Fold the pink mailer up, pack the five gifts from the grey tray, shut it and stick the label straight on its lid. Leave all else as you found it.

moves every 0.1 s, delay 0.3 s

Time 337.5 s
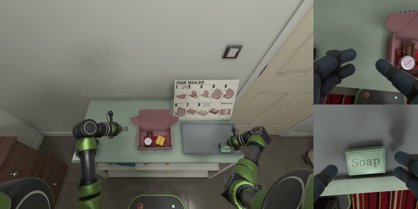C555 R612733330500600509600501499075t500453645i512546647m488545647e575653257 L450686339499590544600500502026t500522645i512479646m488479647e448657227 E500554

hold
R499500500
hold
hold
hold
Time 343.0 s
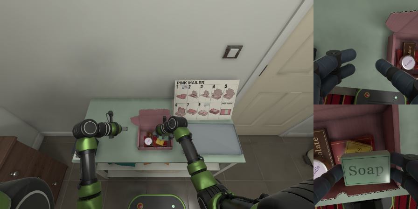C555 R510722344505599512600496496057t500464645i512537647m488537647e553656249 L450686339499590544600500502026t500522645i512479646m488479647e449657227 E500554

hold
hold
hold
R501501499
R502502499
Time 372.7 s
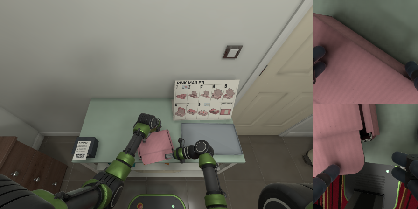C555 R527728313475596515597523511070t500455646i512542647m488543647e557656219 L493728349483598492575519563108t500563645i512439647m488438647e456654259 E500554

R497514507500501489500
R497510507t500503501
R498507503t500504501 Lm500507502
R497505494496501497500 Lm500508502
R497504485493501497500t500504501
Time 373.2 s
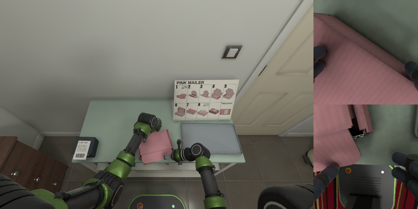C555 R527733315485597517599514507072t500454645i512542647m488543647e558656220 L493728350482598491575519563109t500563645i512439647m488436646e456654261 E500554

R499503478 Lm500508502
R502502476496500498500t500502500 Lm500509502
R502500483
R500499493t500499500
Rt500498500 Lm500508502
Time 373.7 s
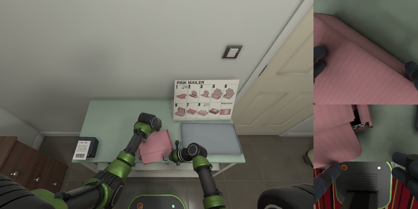C555 R527734311490599512599509506068t500458646i512542647m488543647e559656220 L493728349482598491575520563108t500563645i512439647m488437646e457654260 E500554

Rt500497500 Lm500508502
hold
hold
Lm500509502
hold
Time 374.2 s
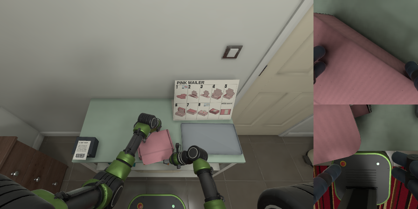C555 R527734308491599510599509506068t500457646i512542647m488543647e560655217 L493728349483598491575519563108t500563645i512439647m488438646e456654260 E500554

R500503499
R500507501 L500503497501501499500
R500509504500499500500 L500503496500502500500
R498507508
R497504510 L500502497
R497501512 L500501498499501501500m500508501
R497499511 L500500498498501503500
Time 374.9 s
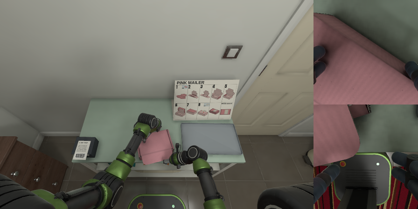C555 R527736308491599510599509506070t500456646i512542647m488543647e559655218 L493728349482598491575519563107t500563645i512439647m488438647e457654260 E500554

R497496512 L501499499497502505500
R496491512t500499499 L501498498496502506500m500505501
R496487513 L502498498495503506500t500497501m500504501
R497487511t500498499 L501498497496503505500m500503501
R498491508t500497500 L501500496497503503500
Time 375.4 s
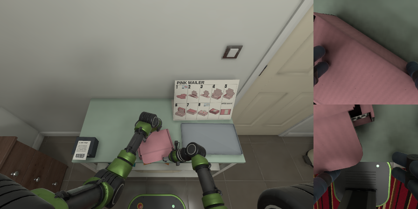C555 R526736312491599509599508508068t500457646i512542647m488543647e559656222 L493728349479597489575524561107t500565645i512439647m488442647e458653262 E500554

Lm500502501
Rt500496500 L500502495t500496501
Lt500496500m500501500
hold
R498498504 L500502495t500496500m500501500
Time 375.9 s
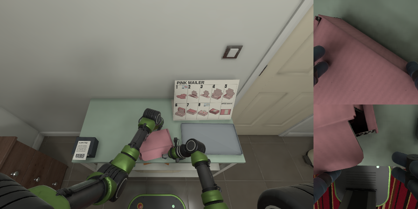C555 R526733315491599509599508508068t500457645i512542647m488543647e559656224 L493726350471595485575532559107t500564645i512439647m488441647e460652266 E500554

R497493509t500497500 L500501496498503501500t500496501m500501500
R496488514 L500500497497505503500m500501500
R496484517 L501499498496506505500m500500501
R496484516t500497500 L500499498496507506500m500501501
R496485515 L500500497496506505500m500501501
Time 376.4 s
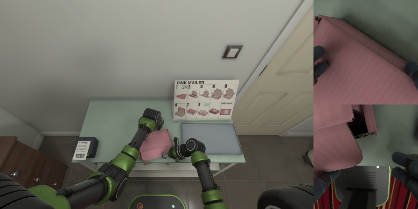C555 R525732316491599509599508508069t500456645i512542647m488543647e559656224 L493726350471594485575532558107t500563645i512439647m488440647e460651266 E500554

R496487515 L499500497497506504500
R496490515 L499500496498504502500m500503501
R496494514
R497496510t500500501 Lm500504501
R498498506t500501501 Lt500499500m500505501
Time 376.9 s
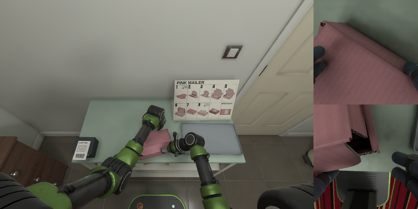C555 R524726321491599510599508508071t500454645i512542647m488543647e558657228 L493725351462591482575542551107t500562646i512439647m488437646e464649271 E500554

Lm500506501
R499499501 Lt500501500m500507501
Rt500501499
Rt500501499 Lm500508502
Rt500501499
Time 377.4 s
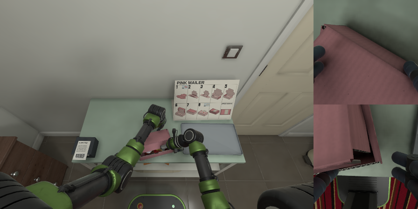C555 R523725325491599510599508508071t500454646i512542647m488543647e558657232 L493724351460590481576544549107t500561646i512439647m488436646e464649272 E500554

L500503495501500498500m500508502
R500501501501499501500t500501500 L500504494502497496500
R500502501 L499505494503495495500m500509503
R500502500 L499506493504494494500
R500502499500500500500 L499506493504495494500m500511503
Rt500498500 L499507493504496493500t500501500
R500501498 L499506493505496493500m500512502
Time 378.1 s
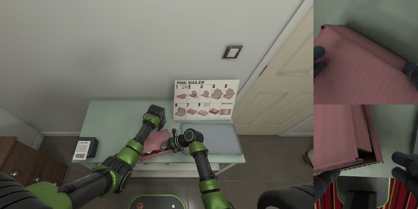C555 R523725325491599510599508509068t500457646i512542647m488543647e558657232 L493724350462591481575542551108t500562646i512439647m488435646e464649271 E500554

R500500496 L499506494505497493500m500512502
R501500496 L499505494505497494500m500507502
R501500497t500498500 Lt500496501i500503501m500504501
L500504496t500492501i500505501m500506501
Lt500488501i500508501m500508501
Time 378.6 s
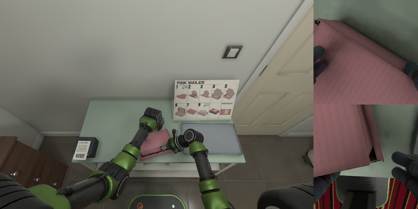C555 R524726324491599509599508510069t500457646i512542647m488543647e558657232 L493726349470594484574533558108t500563646i512439647m488438647e461651267 E500554

Lt500489501
Rt500498499 Lt500493501i500503500
Lt500498501i500498500m500507501
R502497496501499500500 L499503495501499498500t500500501i500496499m500506501
R504494492501498501500t500498500 L499504495502497497500i500495499m500505501
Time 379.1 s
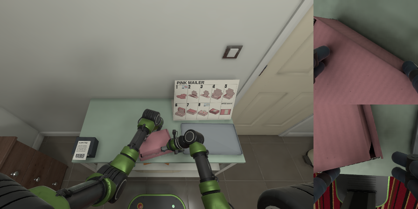C555 R524726324491599509599508510069t500456646i512542647m488543647e558657231 L493727349474595485574530560101t500559646i512445648m488436646e460652265 E500554

R505489491 L499505495503496495500t500501500m500504501
R503484494500499500500t500500501 L499505495504496495500i500497500
R499485503t500501501 L499505496505497495500i500498500
R496490512 L499505496505498495500t500503499i500497499m500501500
R494500517t500501500 L499505496504499495500
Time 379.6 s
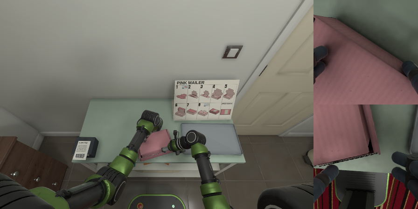C555 R525724322490599510599509512071t500454645i512542647m488543647e558657229 L493727349477596486573527563103t500559647i512442647m488437646e459653263 E500554

R494509518 L499504497503499496500
R495515512 L499503497503499497500m500502501
R497518506 L499503497503499497500
R499517501 L499503497502500498500
R500514499 L500502497501500499500m500503501
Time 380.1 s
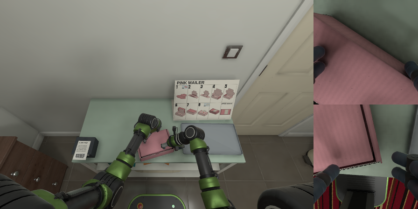C555 R524722328491599510599508512070t500456646i512542647m488543647e558657234 L493728348483598491573519566108t500562646i512438646m488437646e457654259 E500554

hold
R500505498
hold
hold
R500504499 L500503498m500503501
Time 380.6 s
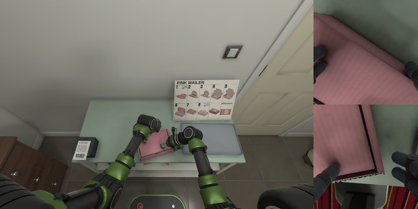C555 R523727329490599510599508512070t500456646i512542647m488543647e557657237 L493729348484598492573517567107t500563646i512438646m488438647e456654258 E500554

R499505499 L500504499
R499505499500502500500 L500504501501502500500
R498505500500504500500 L500504503501504500500m500504501
R496505500500507499500 L500503506501507499500i500501501
R495505501500508499500 L500503509501509499500m500506501
R494504501500509498500 L501502511501510499500
R494504502500510498500 L501502512501510499500i500503501m500507501
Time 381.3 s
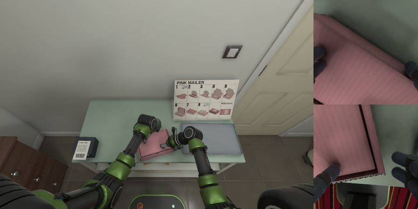C555 R523728329489599510599510510069t500456645i512542647m488543647e557657237 L493729349484598492573517566109t500563646i512437646m488436646e456654260 E500554

R494504502500510498500t500501501 L502502511501510499500i500504501m500508502
R495504501500509499500 L502502510501510499500m500509502
R495505501500508499500 L502502509501509499500i500505501
R496505500500506498500 L501502506501507499500i500505501m500509502
R497505500500504498500 L500502504i500505501m500509502
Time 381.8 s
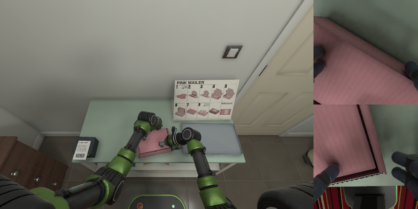C555 R521728330490599511599510498070t500455645i512542647m488543647e557657236 L494729353483598494581518556110t500563646i512436646m488436646e458653264 E500554

R499505499 Li500505501m500509502
Lm500510502
R500505499500501498500 Li500505501
hold
hold
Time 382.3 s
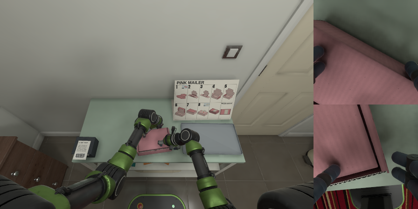C555 R520728331491599511599510490069t500457646i512542647m488543647e557657236 L495729357482598495585518549108t500563646i512438646m488437646e459651268 E500554

R504486504500499497500t500508500i500492500m500492500 L499484502503507501500m500510502
R509470511501496497500t500512500i500488500m500488500 L497466503506513504500t500496500i500507501m500509501
R520461524502491495500t500512500i500488500m500488500 L494460500508518507500t500488500i500512500m500511500
R529466533502486494500t500512500i500488500m500488500 L491466495509520509500m500509499
R536473541503483493500t500507498i500495499m500495499 L489478492509521510500t500488500i500510499m500509499
R537478542502483494500t500503500i500497500m500497500 L488485492509522510500t500488500i500511500m500511500
R527486531502487495500t500506499i500495499m500495499 L487490493509522510500t500488500i500512500m500512500
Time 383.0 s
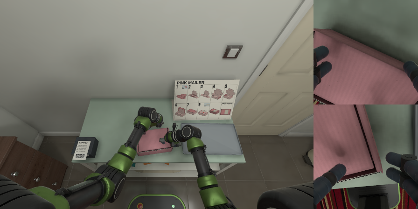C555 R522720333493599512600508494050t500466646i512533647m488533647e557657236 L494721357478598502589519541095t500559646i512445647m488447648e458652264 E500554

R514493516t500515496i500488497m500488497 L486492492509522510500t500488500i500512500m500512500
Rt500503500i500497500m500497500 L486493492509521510500t500488500i500512500m500512500
R500500499t500496501i500502501m500501501 L485494491509521510500t500488500i500512500m500512500
Rm500505502 L485495493509521510500t500488500i500512500m500512500
L484496494509521510500t500497500i500501500m500502500
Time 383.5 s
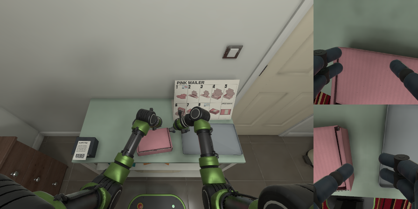C555 R535712348497599514599500515029t500478644i512523646m488524646e557656252 L489714355469592523595528515061t500540646i512462647m488463647e455655255 E500554

R500501499i500501500 L483498496509521511500t500491497i500507498m500507498
L483500496509521511500t500496500i500504500m500504500
L483501497509521510500t500492498i500506498m500506498
L483502497509521510500t500485495i500512497m500513496
L482502497510521510500t500499500i500501500m500502500
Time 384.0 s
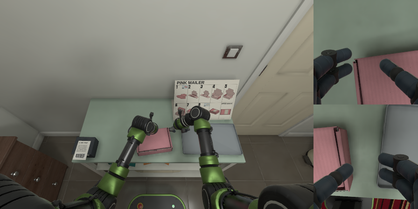C555 R535712349498599514599500515033t500474645i512525647m488525647e557656253 L482711353467583545590542490036t500527645i512473647m488475647e451657246 E500554

L481502498510522510500t500492498i500507499m500507499
L481503498510522510500t500508503i500496502m500494502
L481503498509521510500m500495502
L481503498509521511500
L481503499509521511500t500503501m500497501
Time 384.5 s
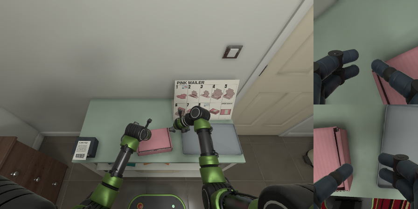C555 R535712349498599514599500515034t500474645i512525646m488525647e557656252 L475711353472571565577557471016t500517643i512482645m488484645e447657236 E500554

L481503498510521511500
L481503499510521510500
L481503498510521510500
L481503499509521510500
L481503498509521510500
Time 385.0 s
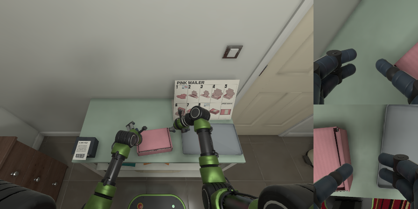C555 R535712349498599514599500515034t500474645i512525646m488525647e557656252 L467712354486558580556572458026t500522645i512479646m488479647e445657228 E500554

L481503500509522510500
L481503499509522510500
L480503499509521511500
L480503499510521511500
L480503500510521511500
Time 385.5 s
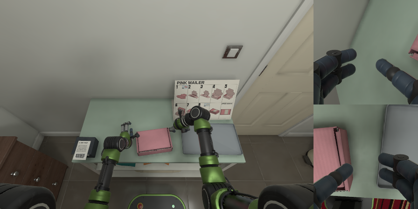C555 R535712349498599514599500515034t500474645i512525646m488525647e557656253 L460712354505546589532584455026t500522645i512479646m488479647e446656223 E500554

L480503500509521510500
L480503500509521510500
L480502500509521510500
L482502500509520510500
L487501499506515507500
